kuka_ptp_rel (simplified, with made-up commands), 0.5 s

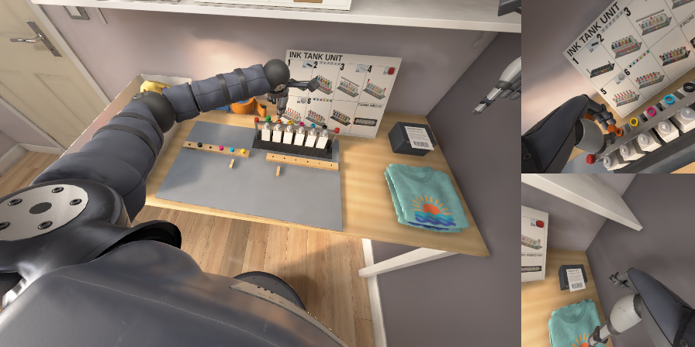R joints 98 34 -81 72 -122 87 -118, 701 -260 342, 0 0 -100, 89 -46 0, 96, tips 15 -12 123, 21 106 124, 4 106 125, -13 107 122, -28 104 102. L joints 68 38 -70 85 41 -76 61, 668 235 149, -1 0 -100, -96 -28 1, 9, tips 14 -34 124, 24 -59 126, 6 -58 125, -10 -43 56, -22 -42 51. Torso joints 719. Base. Head 27 56. Camera 114 32 618, 50 25 -83, 46 -89 0

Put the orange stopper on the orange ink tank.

R: PTP_REL {A1 -0.02, A2 0.00, A3 0.01, A4 -0.10, A5 0.01, A6 -0.06, A7 -0.08}
L: PTP_REL {A1 -0.63, A2 -0.32, A3 -0.18, A4 -0.46, A5 -0.59, A6 0.63, A7 0.27}
L: GRIP(0.0)
